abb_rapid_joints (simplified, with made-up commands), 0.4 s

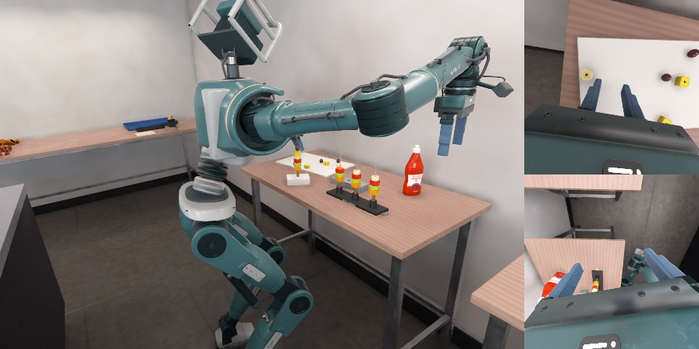R joints 109 64 -92 85 98 -106 82, 468 -408 306, 0 0 -100, -87 -50 0, 110. L joints 99 84 -120 94 -103 45 27, 462 527 74, 41 8 -91, 19 -98 0, 36. Torso joints 305. Base. Camera -161 -979 518, 24 91 -34, 96 -28 -6
T_ROB_R: MoveAbsJ [109.3,64.2,-91.6,85.4,97.5,-106.3,82.4], v10, fine, tool0;
T_ROB_R: g_MoveTo 110.0;
T_ROB_L: MoveAbsJ [98.6,84.5,-120.3,93.9,-102.6,45.4,27.1], v10, fine, tool0;
T_ROB_L: g_MoveTo 36.2;
Set_torso [305.3];
Set_base [0.0,0.0,0.0];

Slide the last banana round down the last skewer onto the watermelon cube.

T_ROB_L: MoveAbsJ [94.3,82.4,-120.1,81.5,-90.9,39.9,12.2], v150, fine, tool0;
Set_base [-0.1,0.0,0.0];
